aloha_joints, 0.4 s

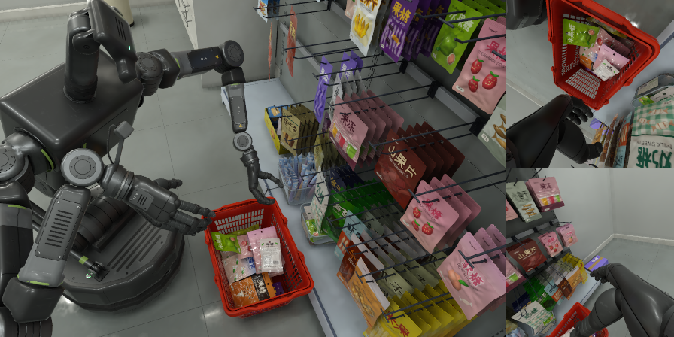R joints 97 42 -44 144 -128 96 -60, 511 -66 797, 24 70 -67, 93 -36 -4, 96, tips 15 -12 123, 21 106 124, 4 106 125, -13 107 122, -28 104 102. L joints 88 73 -113 108 -36 -17 -14, 548 330 416, 96 5 -29, 18 68 72, 48, tips 15 -15 124, 21 -79 125, 4 -78 126, -12 -79 122, -27 -81 110. Torso joints 17. Camera 832 -413 1370, -31 62 -72, 89 46 1
[1.530, 1.272, -1.966, 1.888, -0.632, -0.288, -0.242, 0.50, 0.015, -0.015, 0.124, 0.021, -0.079, 0.125, 0.004, -0.078, 0.126, -0.012, -0.079, 0.122, -0.027, -0.081, 0.110, 1.684, 0.731, -0.768, 2.517, -2.241, 1.676, -1.047, 1.00, 0.015, -0.012, 0.123, 0.021, 0.106, 0.124, 0.004, 0.106, 0.125, -0.013, 0.107, 0.122, -0.028, 0.104, 0.102, 0.017]

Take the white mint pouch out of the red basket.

[1.521, 0.855, -2.031, 1.612, -0.162, -0.516, -0.108, 0.51, 0.015, -0.015, 0.124, 0.021, -0.079, 0.125, 0.004, -0.079, 0.125, -0.012, -0.079, 0.122, -0.027, -0.081, 0.110, 1.681, 0.733, -0.769, 2.518, -2.244, 1.673, -1.047, 1.00, 0.015, -0.012, 0.123, 0.021, 0.106, 0.124, 0.004, 0.106, 0.125, -0.013, 0.107, 0.122, -0.028, 0.104, 0.102, 0.018]
